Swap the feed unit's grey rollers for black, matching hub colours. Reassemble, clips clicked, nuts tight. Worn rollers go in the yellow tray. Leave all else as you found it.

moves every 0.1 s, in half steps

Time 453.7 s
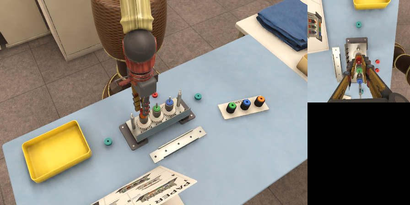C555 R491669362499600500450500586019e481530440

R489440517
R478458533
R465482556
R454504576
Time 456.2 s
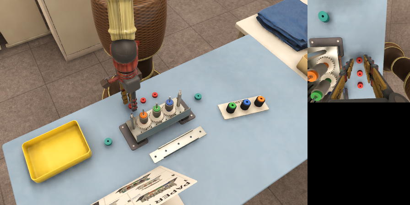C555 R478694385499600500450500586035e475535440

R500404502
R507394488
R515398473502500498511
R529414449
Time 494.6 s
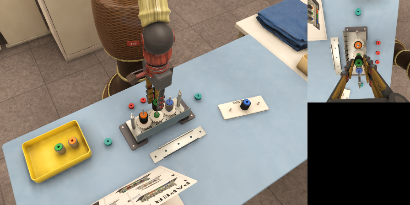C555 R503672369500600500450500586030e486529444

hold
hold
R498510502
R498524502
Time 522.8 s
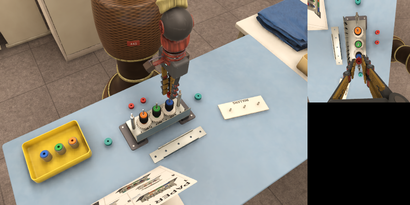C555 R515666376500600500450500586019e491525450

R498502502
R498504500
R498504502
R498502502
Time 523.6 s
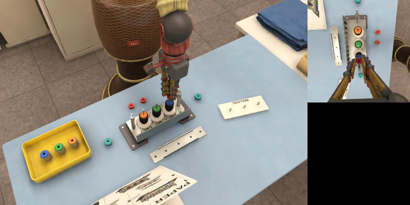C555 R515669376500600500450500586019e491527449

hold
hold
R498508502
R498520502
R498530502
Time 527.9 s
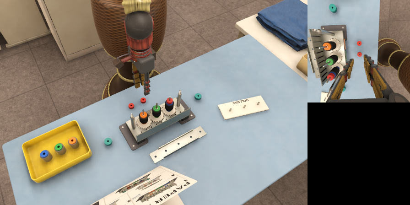C555 R490681392501600500449500586035e480526452

R494562504
R498538504
R498516502
R498506504
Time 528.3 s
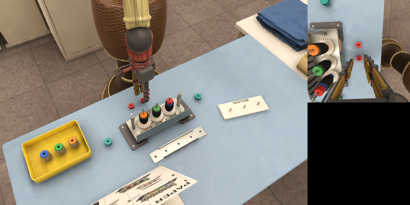C555 R490691392500600501449500586035e481532446

hold
hold
hold
R500512502
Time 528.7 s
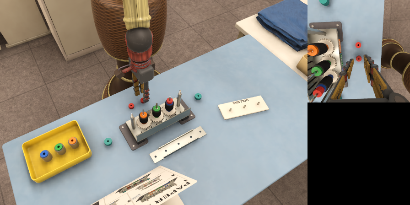C555 R490691392500600500449500586035e481532446

R500524502
R498528502
R498522500500500500479
R498514504
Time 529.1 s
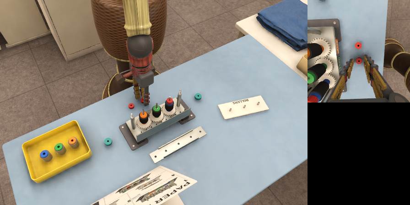C555 R490697392500600501449499586035e481536443

hold
R498498502
hold
hold
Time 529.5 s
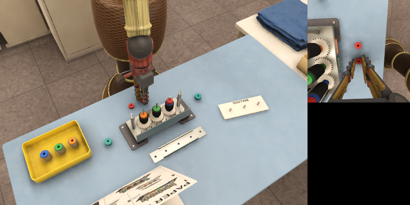C555 R490698392500600500449500586020e482536443

hold
hold
R498496502498500500492
hold
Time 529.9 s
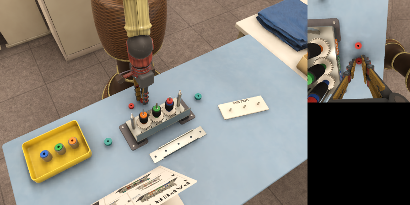C555 R490698392500600500450500586019e482536443

hold
hold
R498480502
R498458502
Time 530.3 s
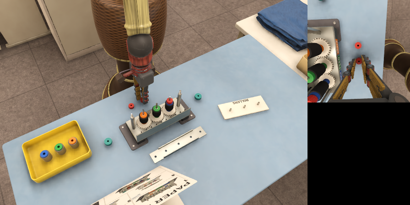C555 R490696392500600500449500586019e481535443

R498430500
R500412500
R502400494
R509398484
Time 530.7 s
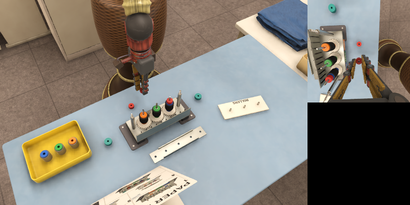C555 R490678391500600499449501586019e480525453

R518408465
R529420447
R539444432
R544466424
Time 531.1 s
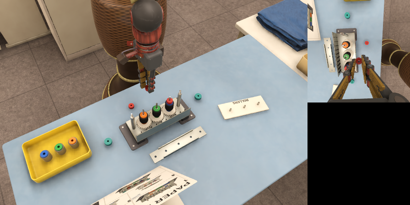C555 R497663380500600500449500586019e482520455

R540488430
R531502445
R518514469
R507518488
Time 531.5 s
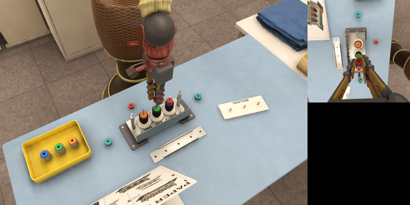C555 R503665369499600500449499586019e485526448

R498512500
hold
hold
hold
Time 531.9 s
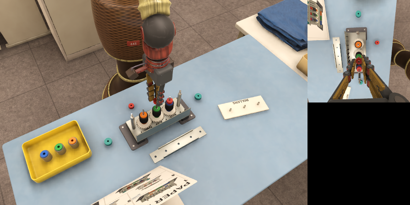C555 R503666369500600500449500586019e486527447

R500502500
R500504500
R498504502
R498502502
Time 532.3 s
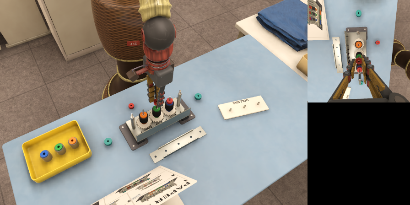C555 R503668369500600500449500586019e486527446

R498502502
R498502502
R498502502
hold
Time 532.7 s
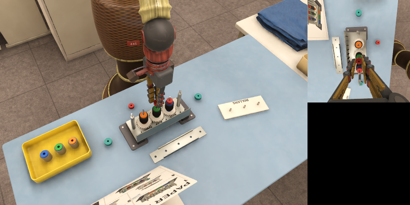C555 R503669369500600500449500586019e486528446

hold
hold
R498508502
R498520502
R498530500
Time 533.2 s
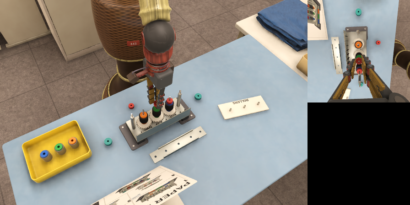C555 R503671369500600500449500586019e486529445

R498528500
R498524500500500500500
R498520502
R498518502
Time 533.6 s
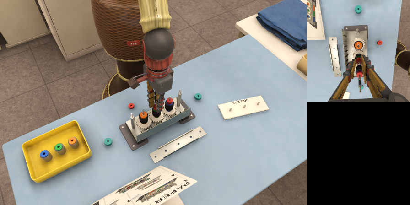C555 R503676369500600500449499586019e487532442

R498522502
hold
hold
R498510502
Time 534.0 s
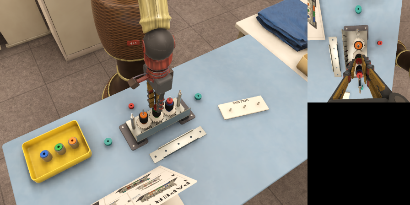C555 R503676369499600500449499586019e487533441

R498502502
R498496502
R498492502
hold
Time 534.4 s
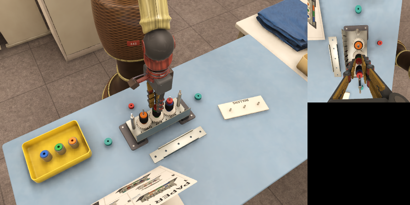C555 R503676369500600501449499586019e487532442

R498490502
hold
hold
R498492502
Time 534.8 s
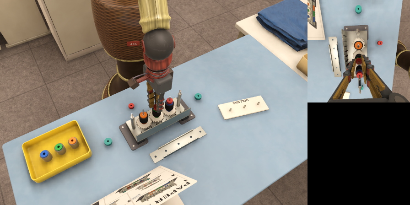C555 R503676369500600500449500586019e487532442

R498494502500500500516
hold
hold
hold
R498496502
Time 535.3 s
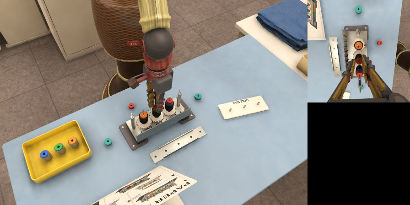C555 R503675369500600500449500586026e487532443

hold
hold
hold
R498494502
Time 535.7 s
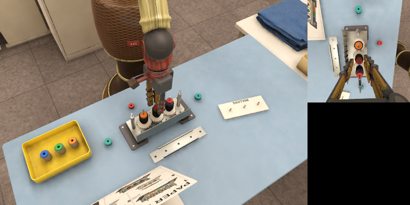C555 R503676369500600500449500586035e487532442

R498476502
R498454504
R492438508
R479438515
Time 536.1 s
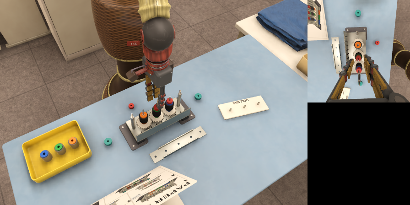C555 R502667370500600500449500586035e486528446

R453458528
R430486545
R415514556
R413534556
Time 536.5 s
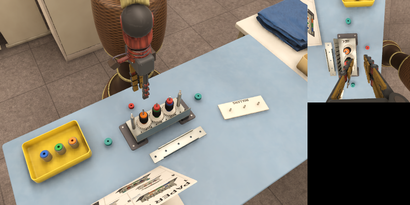C555 R488666379500600500449500586035e479522453

R428562546
R446584535
R469594520
R486586509
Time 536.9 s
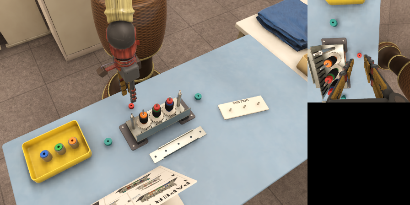C555 R478683385500600501449500586035e474528448

R496562504
R500538504
R500518504
hold
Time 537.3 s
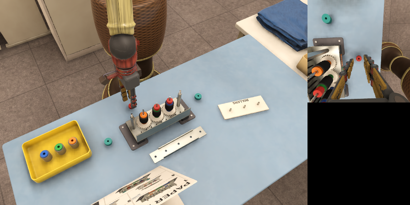C555 R478691385500600500449499586035e474534443

R498498500
hold
hold
R500498502
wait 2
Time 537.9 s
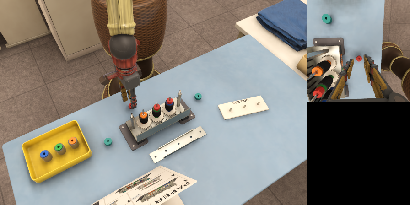C555 R478691385500600500449500586035e474534443

R498510502
R500524502
R500528502
R500522500500500500479
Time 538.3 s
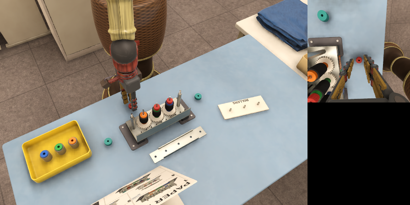C555 R478696385500600501449499586035e475537440

R498512502
hold
R498498502
hold
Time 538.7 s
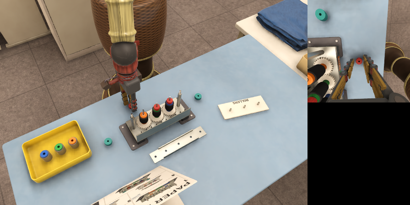C555 R478698385500600500449499586030e475538439

hold
hold
hold
hold
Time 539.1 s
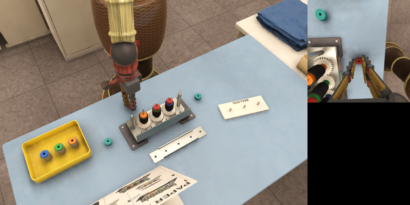C555 R478698385500600501449499586020e475538439

R500480502498500500492
R500458502
R498430502
R498410502
